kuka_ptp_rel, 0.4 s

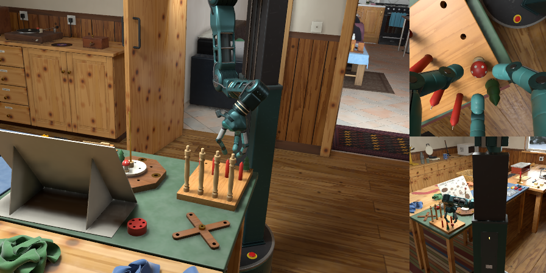R joints -95 7 97 -42 -108 -92, 120 333 876, 1 0 -100, -100 9 -1, 42, tips 0 -29 152, 26 15 152, -25 15 152. Torso joints 775. Base. Camera 657 1611 1502, -29 -88 -38, -95 29 5

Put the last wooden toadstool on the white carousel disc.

PTP_REL {A1 -0.32, A2 0.24, A3 -1.15, A4 0.27, A5 0.48, A6 0.74}
GRIP(41.9)
